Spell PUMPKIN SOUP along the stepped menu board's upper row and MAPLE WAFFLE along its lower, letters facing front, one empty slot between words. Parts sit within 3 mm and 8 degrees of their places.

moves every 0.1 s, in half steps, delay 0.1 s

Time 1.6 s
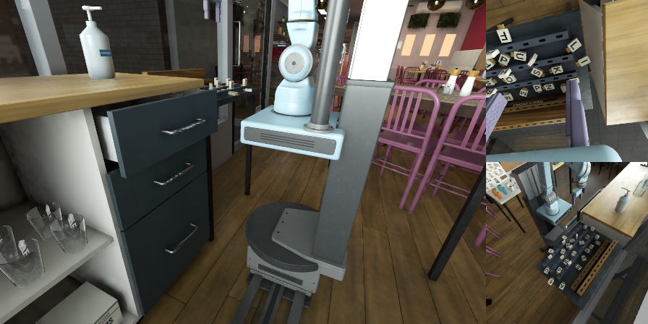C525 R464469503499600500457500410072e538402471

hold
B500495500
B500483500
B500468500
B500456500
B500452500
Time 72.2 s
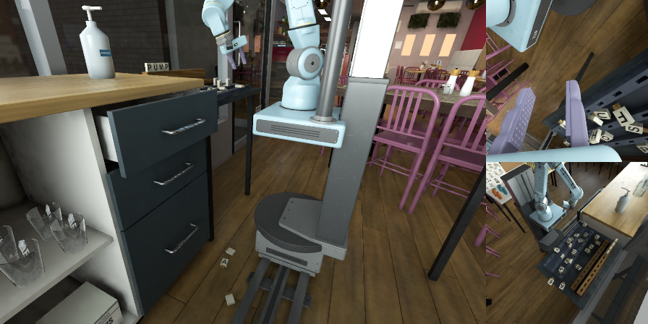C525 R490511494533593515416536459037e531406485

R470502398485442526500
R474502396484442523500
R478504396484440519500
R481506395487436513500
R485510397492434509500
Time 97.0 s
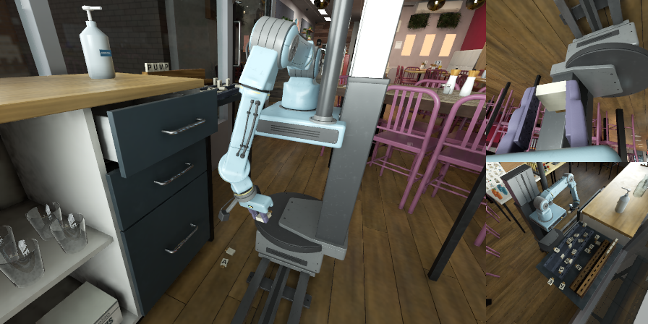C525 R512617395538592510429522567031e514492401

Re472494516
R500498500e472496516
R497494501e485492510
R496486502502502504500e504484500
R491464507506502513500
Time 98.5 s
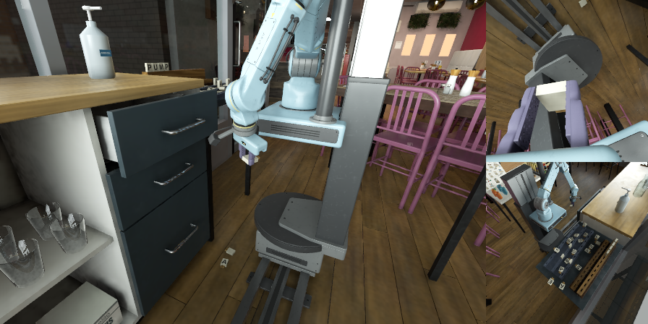C525 R499566413501596529438478575031e539444411

R476404563495496492500e502424562
R479408567491494488500e489422577
R478410571489492487500e479422590
R480414576489492484500e477428596
R480418579489492484500
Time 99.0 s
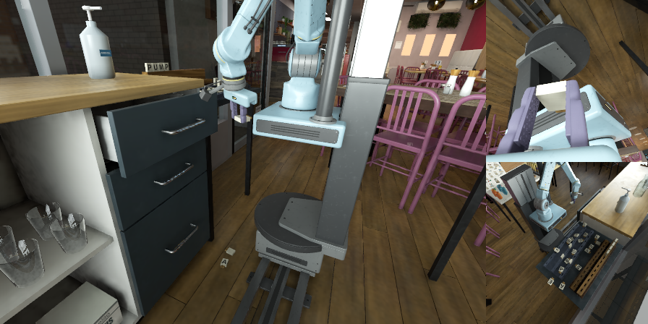C525 R493540431509597521432490573031e536423434

R483424583487492483500
R485430587488494481500
R486436594490494482500
R488444598491494483500
R489462596492498486500
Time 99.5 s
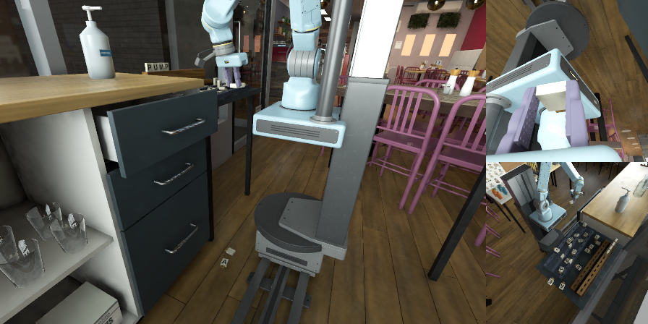C525 R488518459525596510427512567031e533411459

R490480590495500490500
R492490591494502494500
R494496604489506498500
R495498614485512502500
R494500615480518509500
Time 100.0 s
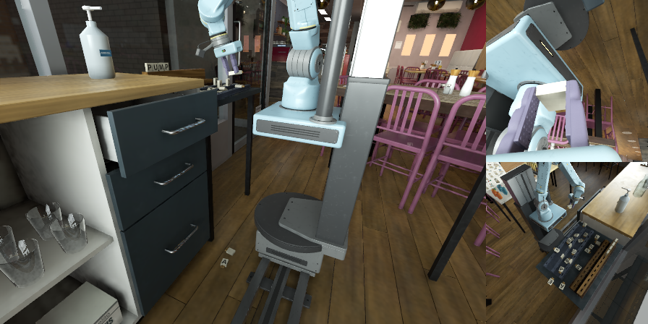C525 R486515483530595500430522568031e528409472

R494502611479522515500
R495502609477526519500
R497500603475526522500
R498500597478524524500
R499500595480526525500
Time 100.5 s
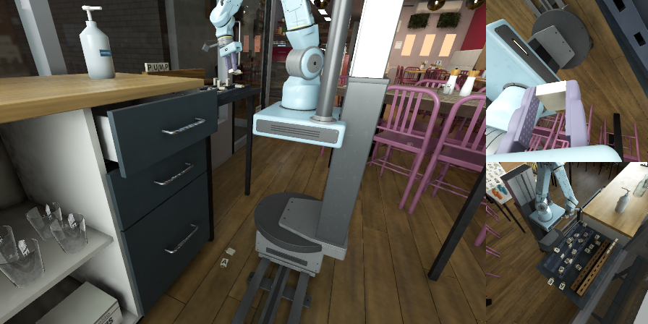C525 R485515513511596474442527577031e523409489

R499500595479526527500
R501500596480526530500
R502500597483528532500
R506498599484528535500
R508498600486528536500
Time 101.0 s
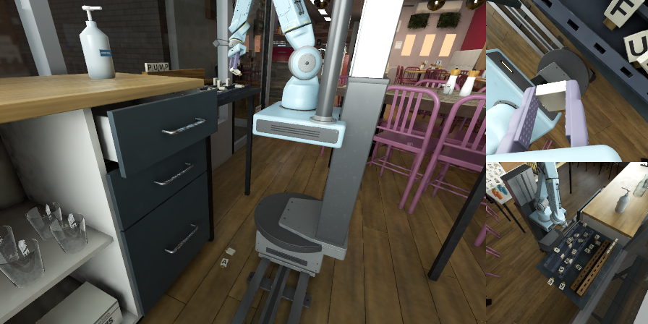C525 R486515540475588459455527585031e517413509

R511498607489530538500e489528589
R515498611491532539500e496532596
R520498615492530540500e509534601
R527500614497530540500e522536599
R532504615502532539500e530538595
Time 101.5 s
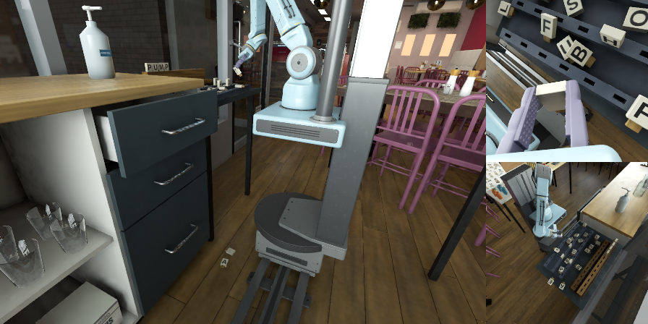C525 R490515570435567464471522593031e518422535

R533510616506536536500
R532518617512540535500
R535524617514544534500
R537528613515548533500
R538528611516548531500
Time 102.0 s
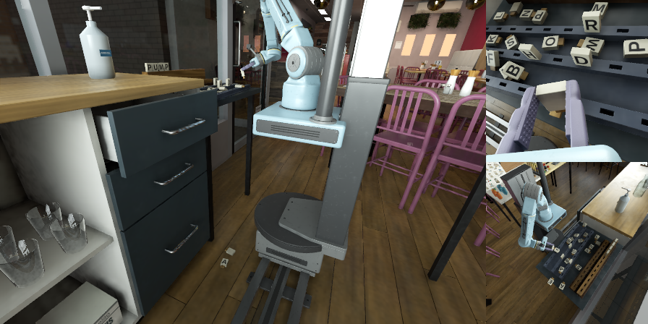C525 R500519602409542499502507600031e529434559

R534526595514542527500
R530522574513536522500
R520514549508526514500
R507506523503512507500
R500504507501504503500
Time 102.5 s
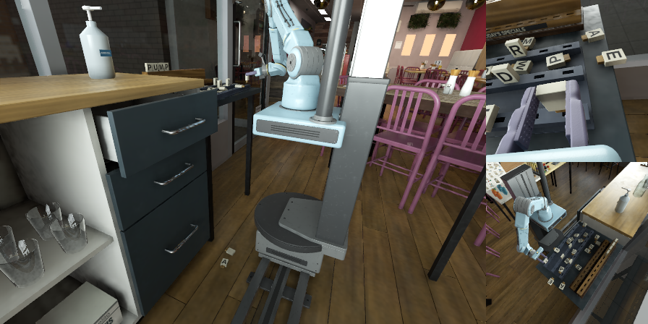C525 R508525623408521533534500594031e537443570

hold
R498500499
hold
hold
R499504497
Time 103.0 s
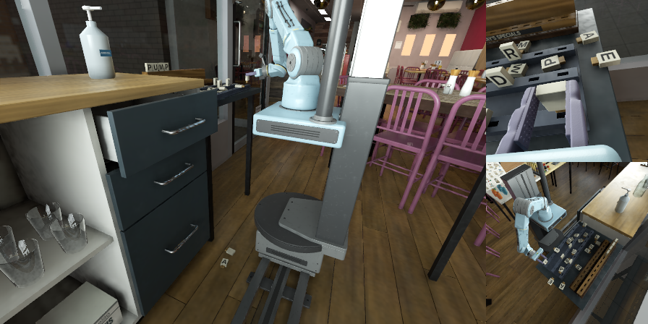C525 R508525623408520534534500594031e537443570

R499508497
R499512497
R501512498498498499500
R501510498
R500512500
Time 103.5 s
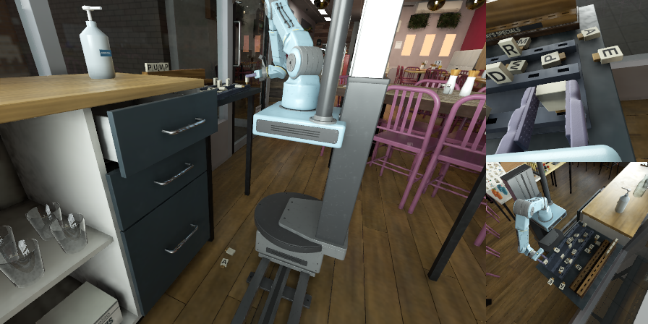C525 R508528623408521532533500594031e537445571

R500512500
R500512500
R498512499
R500508500
R500506500
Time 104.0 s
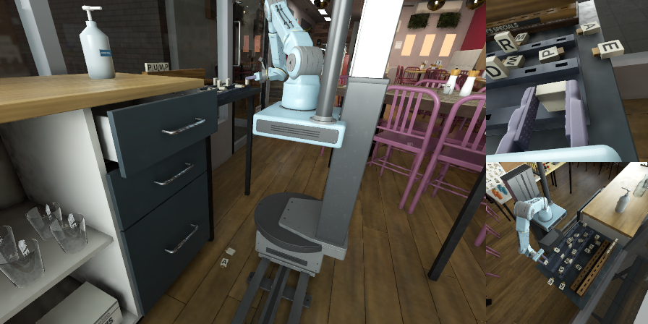C525 R508531623408521533533500594031e537447573

R500504500
hold
hold
R500500500500500500510
R500500500500500500506
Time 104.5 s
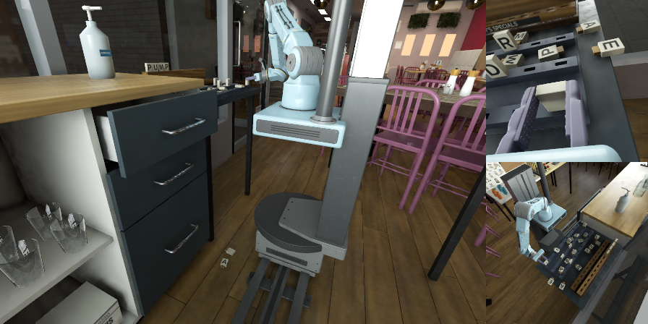C525 R508531623408521533533500594033e537448573

hold
hold
hold
hold
hold
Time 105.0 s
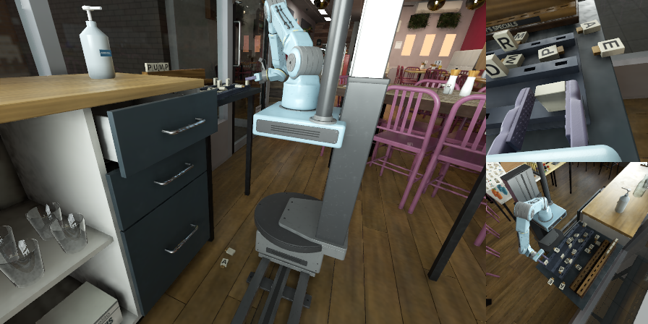C525 R508531623408521533533500594037e537448573

hold
R504496498
R508490498
R516480496499500497500
R519472495496500491500
R510474499491500476500
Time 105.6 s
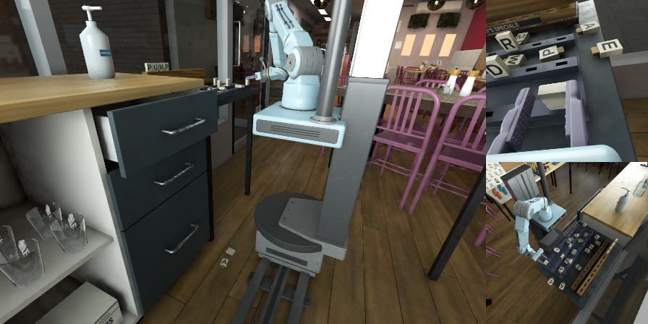C525 R511528622408523532533500594037e537443570

R499484502485500459500
R489490503479500441500e409460429
R488494504475500429500
R489500507475502425500
R494504506477502426500
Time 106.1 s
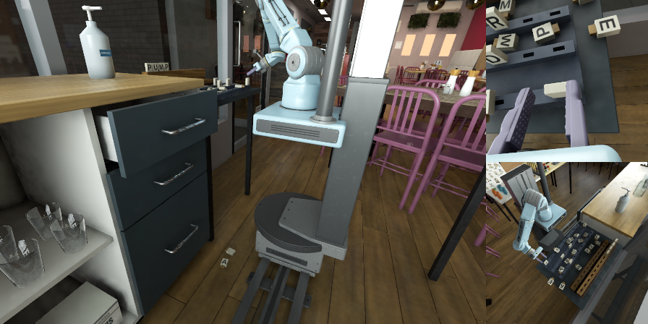C525 R509525623437574522534501594037e516435553

R492506505477502433500
R492506505480502439500e422540474
R498504503487500460500e444536485
R497502501493500480500
R500502500498502492500
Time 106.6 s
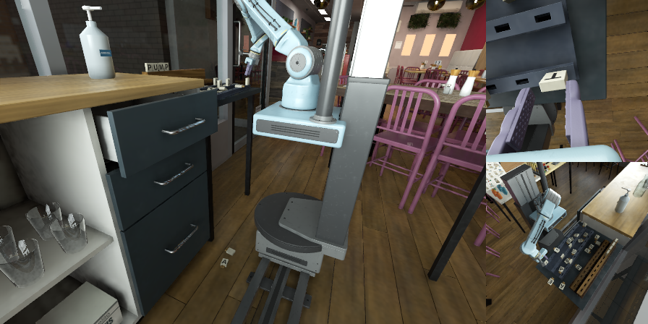C525 R508525624475596510534499594037e500442547

R498502499499500497500
hold
hold
R501520498498502499500
R502536497498504499500
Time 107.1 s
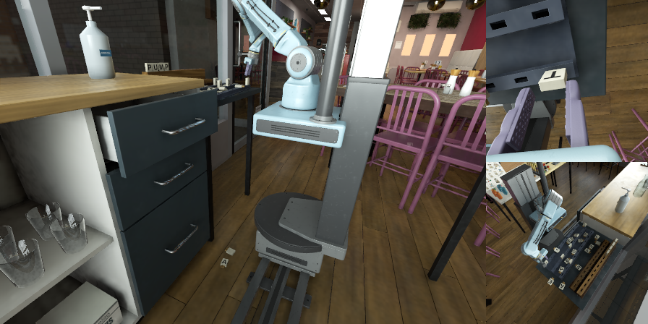C525 R508526623477597509535499594037e499443547

R500534496498504499500
R500520496
R498510499
R500504500500500500487
hold
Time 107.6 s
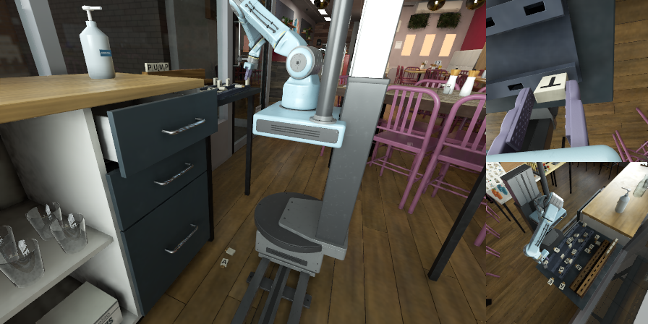C525 R508532623478597509537500593037e497446548

R498500499
R498500499
hold
hold
R500500500500500500490
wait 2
R500492500
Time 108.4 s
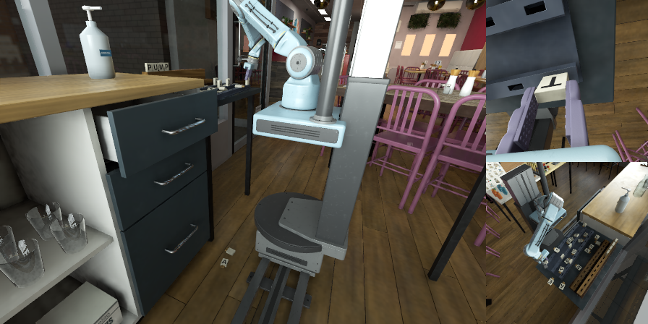C525 R508532622478597509537500593031e497446548

R500482500
R498468499499504502500
R499462497499512502500
R499472495500532500500
R496488491501552498500
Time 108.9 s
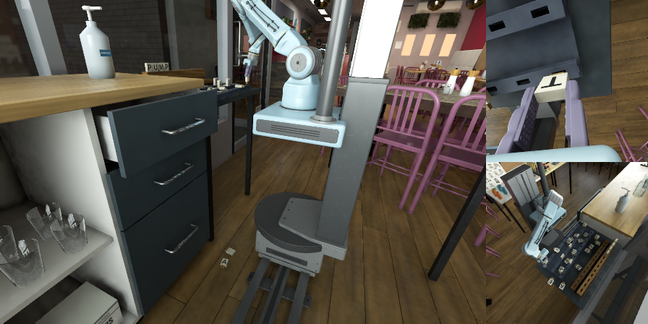C525 R508525622478597510543501590031e498442545

R492498486500568500500
R495500485500578500500
R495500485501582498500e456516460
R493502484500582500500e455522459
R494502483500582500500
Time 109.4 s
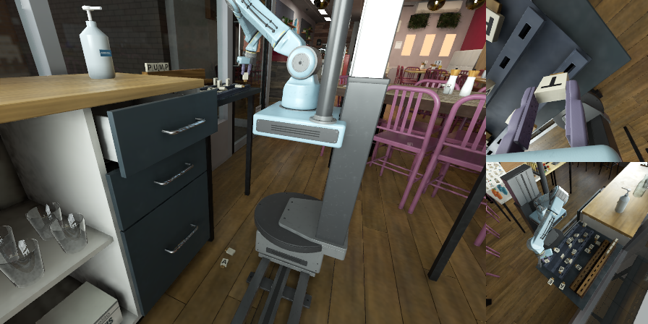C525 R506525618491597521591500541031e488444534

R496500484500580500500
R496500484500578500500e457536470
R496502484500578500500e459542475
R494502483500576500500e468534479
R495500481500576500500e474528485
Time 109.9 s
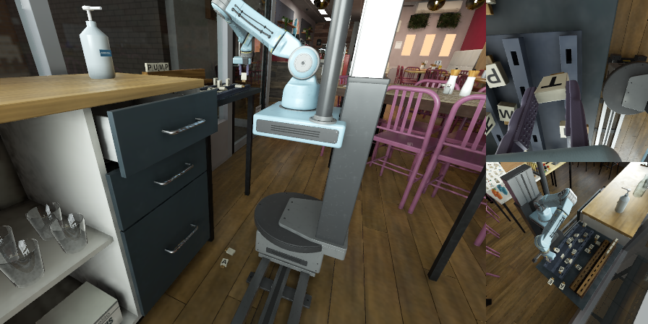C525 R505525614508597522594500466031e478453526

R494500483500576500500
R494502483500578500500
R493502480500578500500
R493500480500580500500
R493500480500582500500
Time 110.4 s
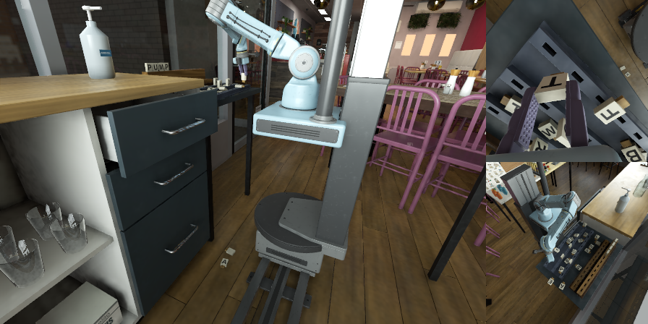C525 R503525608521597511548500412031e474459525

R492502479500580500500
R492502479500578500500
R491500483500572500500
R492500486499558502500e504502509
R495506490499538502500
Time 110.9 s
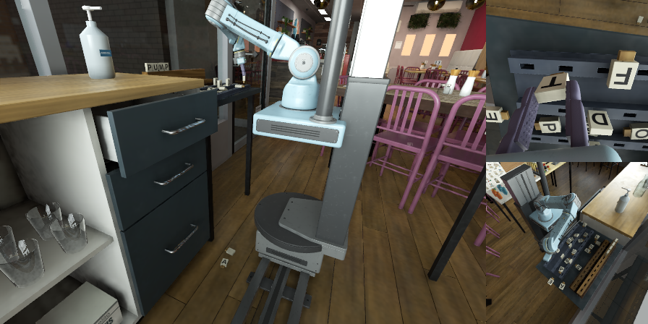C525 R501525603523597495478500402031e474460527

R499510495500520500500
R501512498
R500510500
hold
R500502500
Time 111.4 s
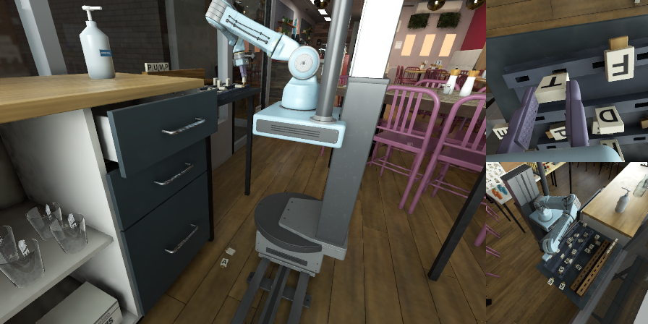C525 R501528602522597492465500406031e474461527

hold
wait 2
R501504498
R500506496499502497500
R499508497
R500510500500500500500
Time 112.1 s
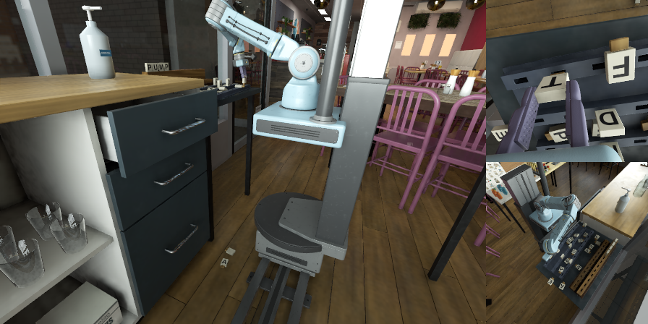C525 R501529601523597491465500406031e473462527

R500510500
R500510500
R500510500
R500510500
R500508500
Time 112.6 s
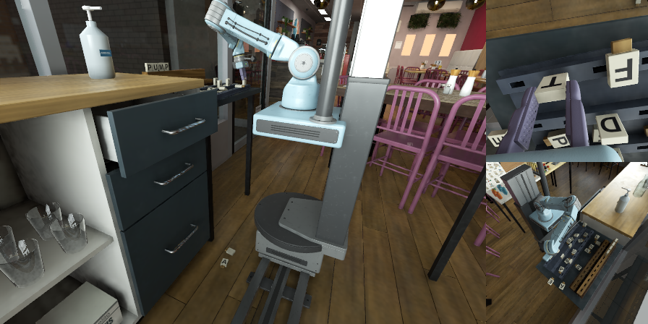C525 R501532601523597492465500406031e473464528

hold
hold
R500502500500500500510
R500502500500500500506
R500500500
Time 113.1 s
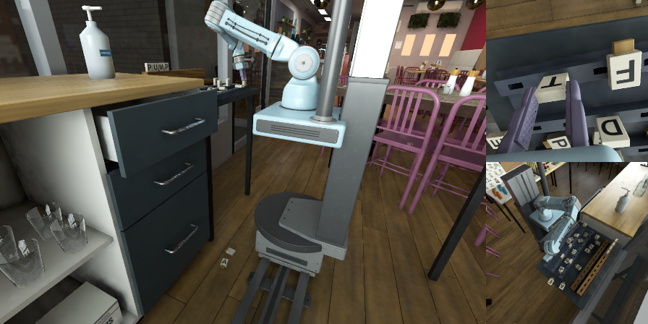C525 R501533601523597492465500406037e473464528

hold
hold
hold
R500494500
R499486497
R499478497
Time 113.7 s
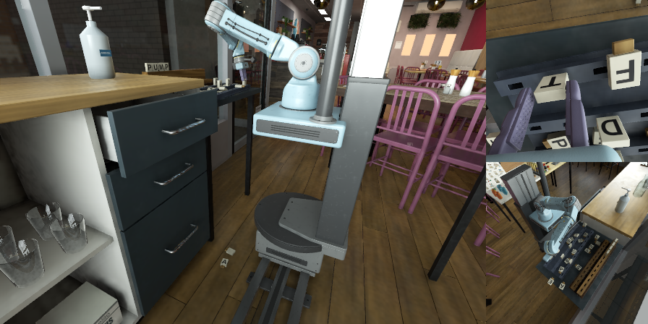C525 R501531601523597492465500406037e473463527

R497476493501496498500
R492484481500484496500
R486494466502470489500
R475498445503450483500
R466500428505436480500e459528378
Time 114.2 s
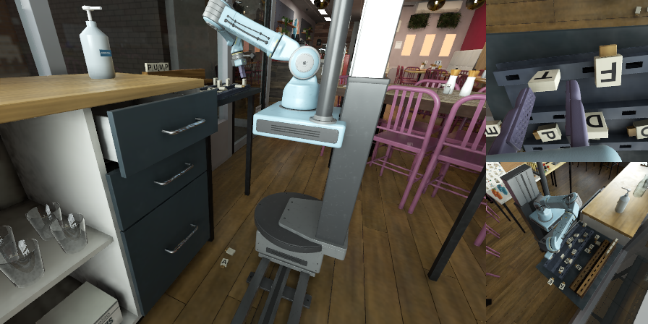C525 R499527596529596497481503402037e469462515

R462498419505426475500
R462500419507424474500
R461502418507424474500
R457504416507424474500
R458508419505426475500
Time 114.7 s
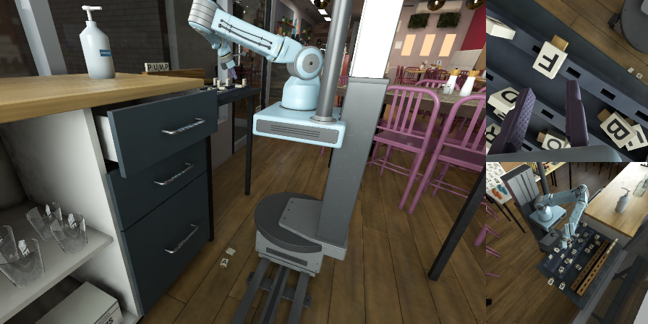C525 R488527573542586529551504414037e464471474

R458510421504428477500
R468510437503442479500
R475510452502456485500
R487512476502476492500
R495514490502490497500
